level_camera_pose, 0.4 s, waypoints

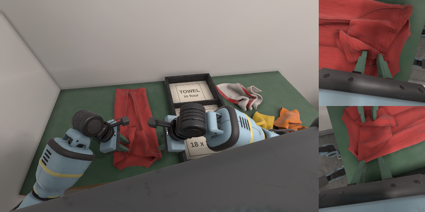R 6 515 229, -39 91 12, -9 -16 98, 32. L -140 573 241, 36 93 5, 13 0 -99, 26. Base. Head -15 52. Camera 1398, 0 79 61, 100 0 0
R502629307461591512491484598032 L465643310536593505513500401026 B500500500 E500500

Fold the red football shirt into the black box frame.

R496630309 L462637310537593505513500401032
